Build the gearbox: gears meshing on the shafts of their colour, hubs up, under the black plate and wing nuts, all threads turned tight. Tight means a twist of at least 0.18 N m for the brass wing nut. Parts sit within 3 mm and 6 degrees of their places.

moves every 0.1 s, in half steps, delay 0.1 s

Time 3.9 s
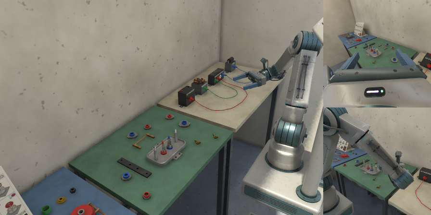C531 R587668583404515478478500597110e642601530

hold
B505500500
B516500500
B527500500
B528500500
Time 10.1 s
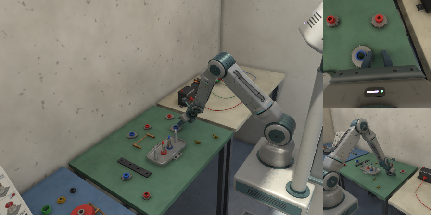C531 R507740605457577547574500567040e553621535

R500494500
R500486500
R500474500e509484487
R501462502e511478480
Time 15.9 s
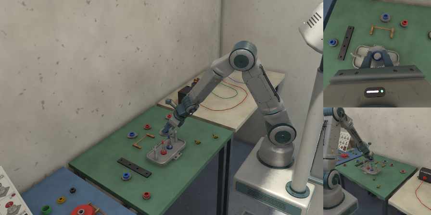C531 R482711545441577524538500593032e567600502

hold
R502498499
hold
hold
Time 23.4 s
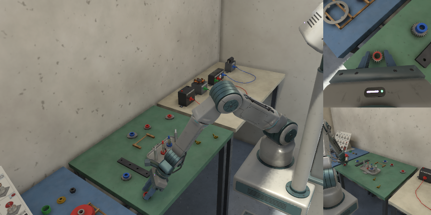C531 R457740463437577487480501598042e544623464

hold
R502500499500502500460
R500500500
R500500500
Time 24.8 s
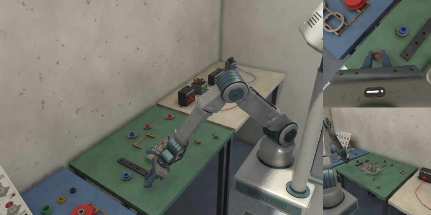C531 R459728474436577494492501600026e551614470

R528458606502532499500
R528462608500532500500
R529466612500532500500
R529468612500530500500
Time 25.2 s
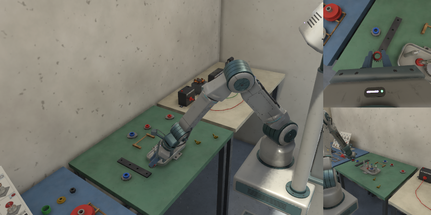C531 R465719496437577508514500599026e557607475

R531470610502530499500
R529472612502530499500
R530476608500528500500
R528486598500524500500
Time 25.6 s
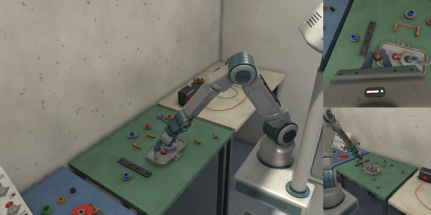C531 R472713519440577522535500594026e561603482

R524496583501518502500
R514506552502512499500
R507512527502506499500
R503508512
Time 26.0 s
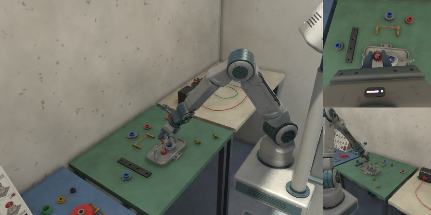C531 R477712536443577530547500588026e561603487

hold
hold
R499500498
hold
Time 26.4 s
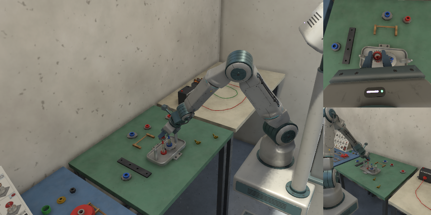C531 R477713537444577531548500588026e560604487

hold
hold
R500510500
R499522498
R499536498
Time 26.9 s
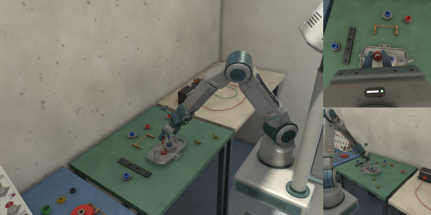C531 R477714537444577531548500588026e559604486

R501544498
R502548499
R502548499e460538473
R502544501e461540471
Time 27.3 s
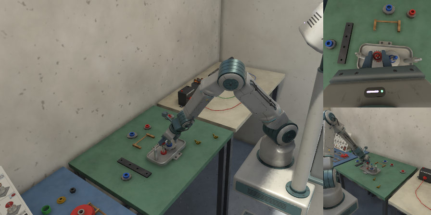C531 R477723537444577531548500588026e552610482

R502540499e465540470
R500532500500502500500e473532476
R500526500e479524485
R500520500e483518492
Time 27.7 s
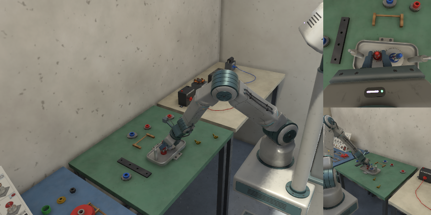C531 R477731537444577531548500587026e545617476

R502520499e486518493
R502516499e488514495
R502512499e491512496
Re496506499
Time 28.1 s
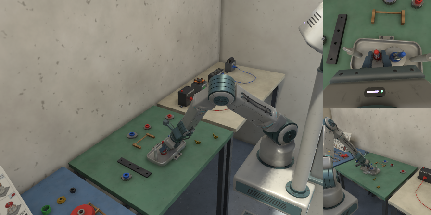C531 R477735537444576531548500587026e542621474

hold
R500506500499500498500
hold
hold
R500500500500500500500
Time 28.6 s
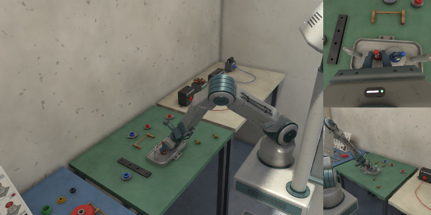C531 R477735537443576531548500587026e542621475

hold
hold
hold
R500500500500500500510
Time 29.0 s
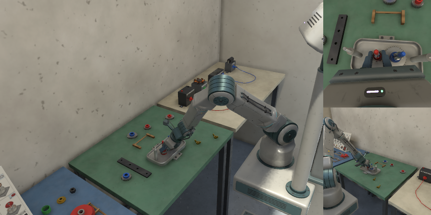C531 R477735537443576531548500587026e542621474

hold
hold
hold
R500496500
R500486500
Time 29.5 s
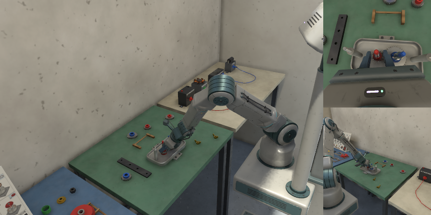C531 R477735537443576531548500587036e542621474

R500468500
R499444502
R492432508500500500510
R482440519
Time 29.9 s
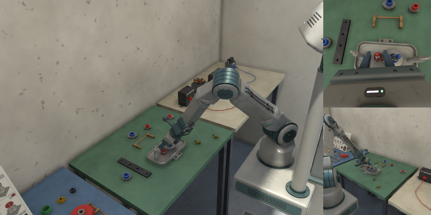C531 R476727537443576531548501587036e546616477

R469460533501498502500
R452484548
R439502559
R429512568500498500500
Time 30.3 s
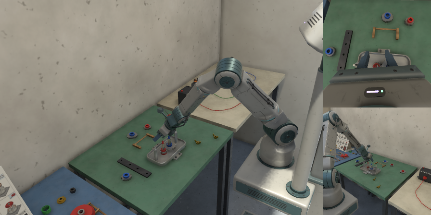C531 R469720544442576531548501588046e550611488

R425514571501498502500
R426514573501498502500
R426516573499496502500
R425516575
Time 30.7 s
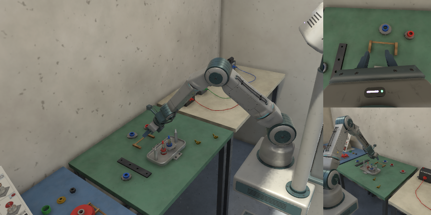C531 R454723559442576531547500588046e544617508

R426516575501498504500
R425516571
R430520564501498502500
R443522558
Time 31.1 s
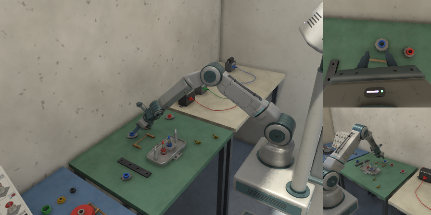C531 R439727574441575530546500589046e543631534

R458524544
R471520522
R487516512501498502500
R495508503
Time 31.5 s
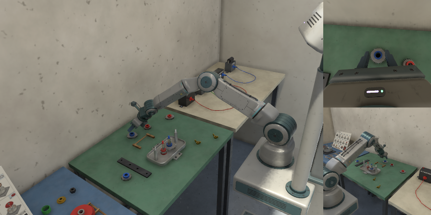C531 R431731583441575530545500589046e541645545

hold
hold
hold
hold
R498508501
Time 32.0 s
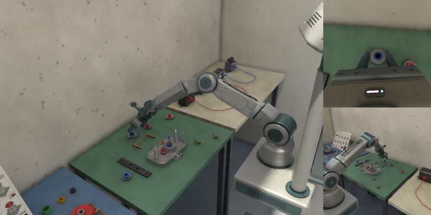C531 R431732583440574530545500590046e541646546

R494518502
R492530502
R495532503
R497530503
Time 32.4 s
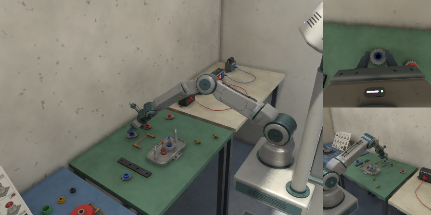C531 R430735583440574530544500590046e539649546

R499524502
R500516500
R500508500
R500504500
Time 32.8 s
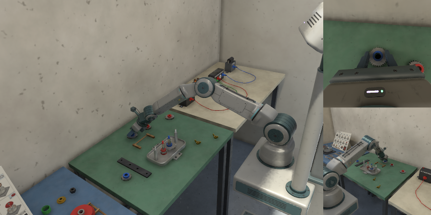C531 R429740584440574530544500590046e538653546

hold
hold
R500498500499500498460
R500498500499500498460
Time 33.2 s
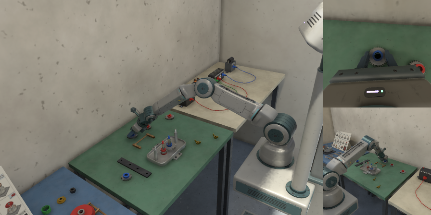C531 R429741584440574530544500590046e537653546

R500500500500500500463
hold
hold
hold
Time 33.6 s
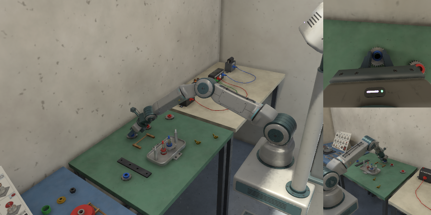C531 R429741584440575529544500590031e538653546

R502488499
R506474498
R520452489500498500500
R539440475
R558438462500498500500
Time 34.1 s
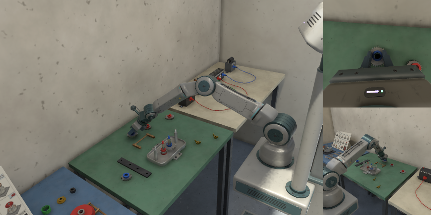C531 R431736583440575529544500590031e540649546

R572446450500498500500
R579456446500496500500
R583462445
R587468444
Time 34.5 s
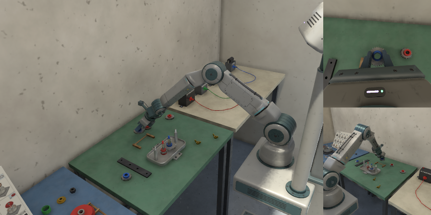C531 R444725574439575528542500591031e547628536

R588468442499498498500e520428387
R589470444e528438400
R589472446502498499500e536446414
R587474446502496499500e540450423
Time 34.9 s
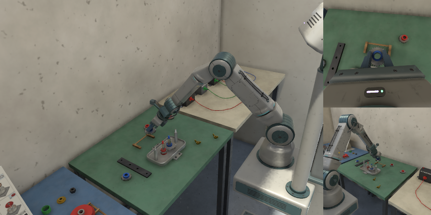C531 R462718562439575527541501591031e551613514

R585476445e545456437
R574482452e545464449
R562488461e537474461
R540498473500498500500e522486474
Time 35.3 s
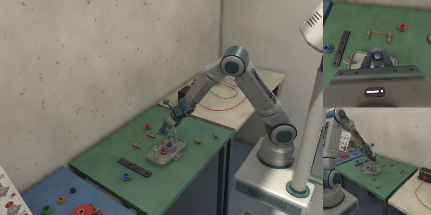C531 R479713551439574526540500592031e560603501

R525502485e508494483
R511504493e502500491
Re501500498
hold
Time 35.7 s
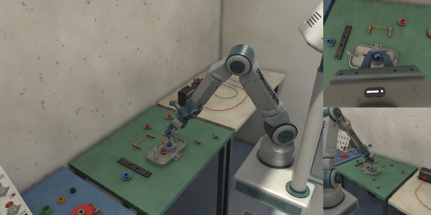C531 R485713547438574526539500592031e563601496

hold
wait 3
R501508502
R501520502
R501536502
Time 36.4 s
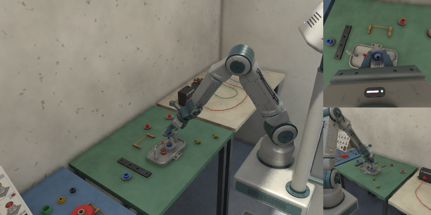C531 R485714548438574526539500592031e563602496

R502544499
R502544499
R502538499
R501530498
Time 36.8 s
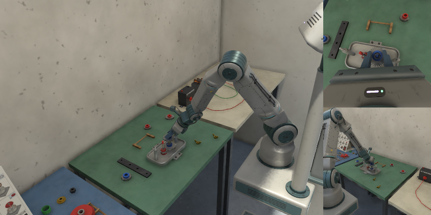C531 R485722548438574526539500592031e555607494

R502524499
R500520500
R500520500
R500516500
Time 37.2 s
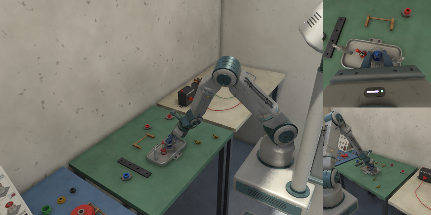C531 R485728548438574526539500592031e549611493

R502510499
hold
hold
R502502499499500498500
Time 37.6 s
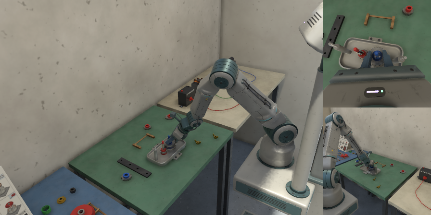C531 R485730548438574526539500592031e547613493

hold
hold
R500498500500500500500
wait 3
R500500500500500500510
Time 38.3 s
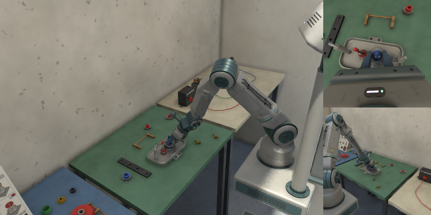C531 R485730548438574526539500592031e548613493

hold
hold
R500490500
R501478502
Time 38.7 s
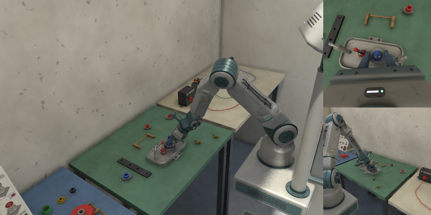C531 R485730547438574526539500592041e547613493

R496462509500502500500
R489452521500504500500
R474460542500506500500
R463478563500506500500
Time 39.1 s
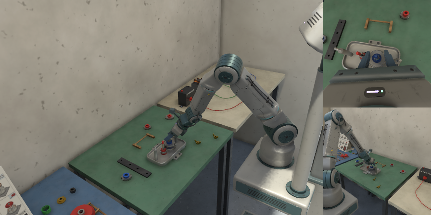C531 R484724549439574527540500592041e553608495

R451496581500508500500
R447506588500508500500
R447512590500510500500
R448512592501510502500
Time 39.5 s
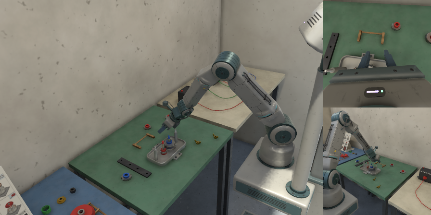C531 R475721565441575530545500589041e551611508

R447514590501510502500
R445516589500510500500
R445516591500510500500
R449516590501510502500
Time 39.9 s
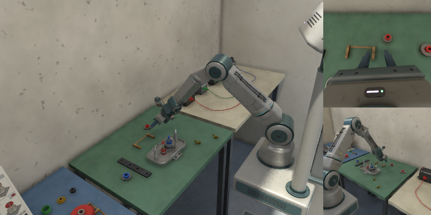C531 R464725583443575534551500586041e548620527

R456518578501508502500
R462520561
R474520542500502500500
R486518524
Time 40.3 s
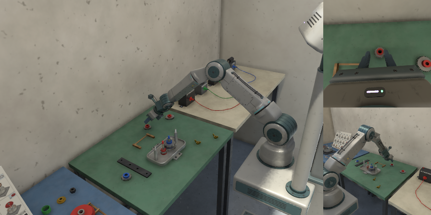C531 R455729600445575537556500583041e551633548

R491510506
R498504501501500502500
hold
hold
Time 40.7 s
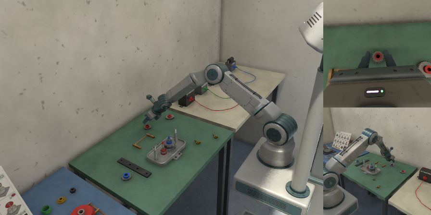C531 R453732603445575538557500582041e550637551

hold
R499508502
R497518503
R495528503
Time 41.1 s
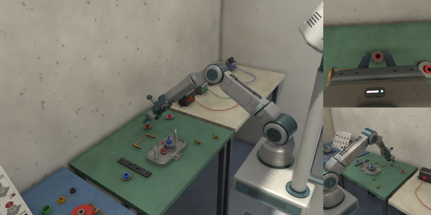C531 R453732603445574538557500582041e550638551

R495532503
R499532502498502501500
R501524502
R500516500500500500500
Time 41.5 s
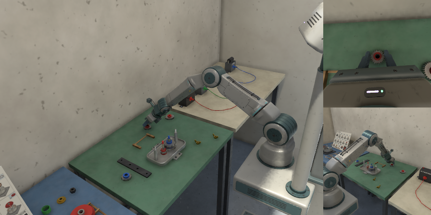C531 R452738604445575538557500582041e547642551

R500508500
hold
hold
R500500500500500500460
hold
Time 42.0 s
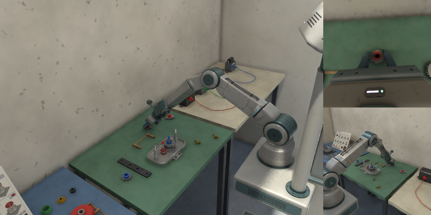C531 R452740604445575538557500582041e546643550

hold
hold
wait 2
R501488498
R504476493
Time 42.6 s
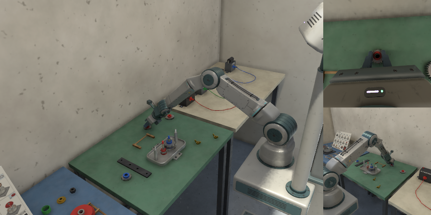C531 R452740604445575538557501582026e546643550

R509464473500496500500
R517458448500492500500
R526454425500490500500
R534456408500488500500
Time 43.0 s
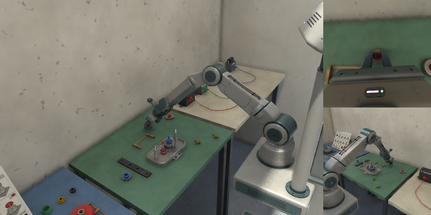C531 R454734599444575536555501584026e548636546

R537460404499486498500
R538462401501486498500
R539464403500486500500
R538464399500484500500e522446418
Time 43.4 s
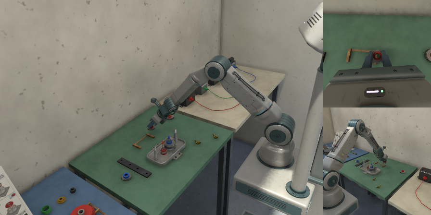C531 R461725580441575531547500588026e548620526

R538466399499484498500
R538466401499484498500
R538468399500486500500
R536470402500486500500
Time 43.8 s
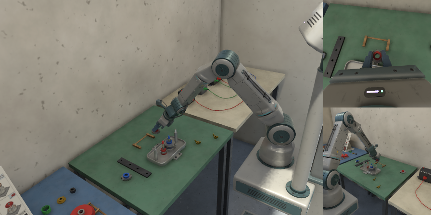C531 R469718559438575524537500593026e553610510

R533476413500488500500
R527482429500492500500
R518494450500494500500
R511502470
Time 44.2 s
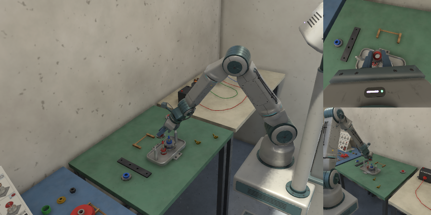C531 R475713541436574519529501596026e561603498

R505504488
hold
hold
hold
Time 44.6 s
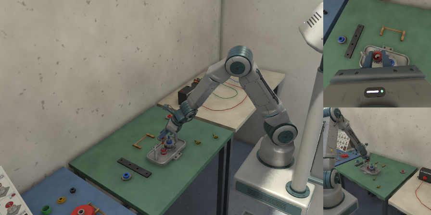C531 R477713537436574518528501596026e562602496

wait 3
R502510499
R502522499
R502536499
R502542501
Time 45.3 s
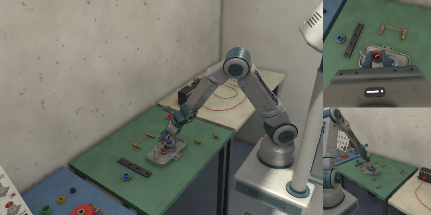C531 R477716537436574518528501596026e560603495

R502546501
R502542501
R502534499
R502524499
